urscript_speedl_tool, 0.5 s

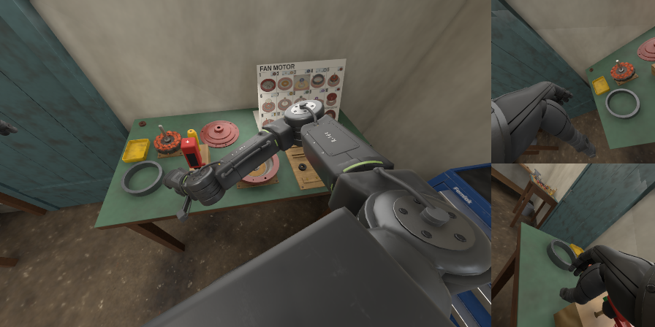R -220 471 248, -26 95 16, -82 -30 48, 32, tips 13 17 104, 18 62 106, 3 62 105, -10 63 102, -23 64 92. L -445 218 202, 0 100 0, 46 0 -89, 81, tips 13 10 103, 18 -89 104, 3 -90 105, -11 -90 102, -24 -88 86. Base. Camera 569, 0 80 60, 100 0 0

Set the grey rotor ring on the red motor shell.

speedl(in_tool([0.031, 0.171, 0.101, -0.17, 0.00, 0.00]), a=5) # right
rq_move(153) # right
set_thumb([0.000, 0.000, 0.000]) # right
set_index([0.000, 0.000, 0.000]) # right
set_middle([0.000, 0.000, 0.000]) # right
set_ring([0.000, 0.000, 0.000]) # right
set_little([0.000, 0.000, 0.000]) # right
speedl(in_tool([-0.001, 0.000, 0.000, 0.00, 0.00, 0.00]), a=5) # left
rq_move(0) # left
set_thumb([0.000, 0.000, 0.000]) # left
set_index([0.000, 0.000, 0.000]) # left
set_middle([0.000, 0.000, 0.000]) # left
set_ring([0.000, 0.000, 0.000]) # left
set_little([0.000, 0.000, 0.000]) # left
set_base([0.000, 0.000, 0.000])
